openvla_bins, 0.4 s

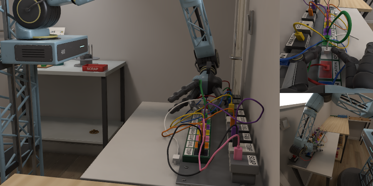R 235 57 1288, -16 70 -70, -98 -4 19, 29, tips 0 -27 176, 30 123 159, 0 25 178, -30 123 158. Base. Camera 394, 0 -97 -22

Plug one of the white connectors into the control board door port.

129 124 131 128 128 128 54 128 128 128 128 128 128 128 127 128 128 128 128 128 128 128
